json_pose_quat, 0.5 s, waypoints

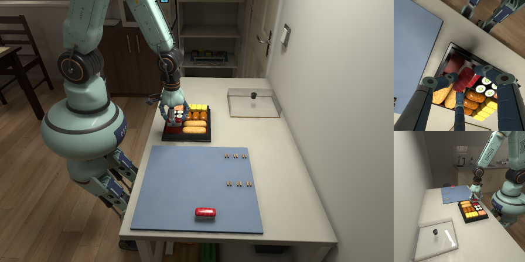R 309 -45 73, -1 3 -100, 2 100 3, 44, tips 0 -11 147, 35 20 147, -33 20 147. Base. Camera 424 -834 641, -2 79 -62, 100 3 0
{"arm": {"position": [0.309, -0.045, 0.073], "rotation": [0.005, -0.010, -1.000, -0.013], "gripper": 0.044, "thumb": [0.000, -0.011, 0.147], "index": [0.035, 0.020, 0.147], "middle": [-0.033, 0.020, 0.147]}, "base": [0.000, 0.000, 0.000]}

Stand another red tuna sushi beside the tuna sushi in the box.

{"arm": {"position": [0.308, -0.044, 0.056], "gripper": 0.029, "thumb": [0.000, -0.008, 0.146], "index": [0.031, 0.018, 0.146], "middle": [-0.029, 0.017, 0.146]}}
